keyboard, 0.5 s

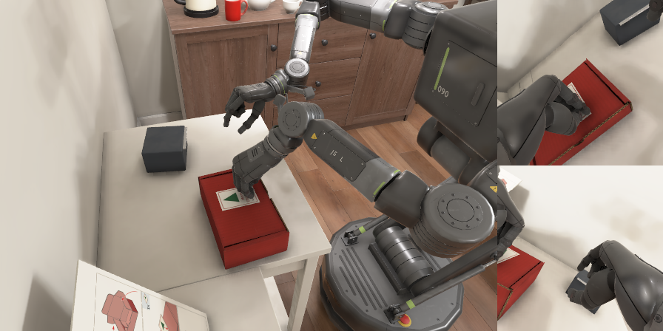R -37 526 722, -51 75 -41, -70 -64 -30, 22, tips 15 21 124, 15 72 125, 7 44 74, -10 40 66, -22 39 60. L 6 579 562, 4 99 11, 99 -6 16, 0, tips 12 -52 116, 23 -48 125, 1 -50 126, -12 -51 122, -27 -53 109. Base. Camera 1444, 0 68 73, 100 0 0

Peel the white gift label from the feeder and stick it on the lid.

R> d1 s1 L> index 2 -1 0
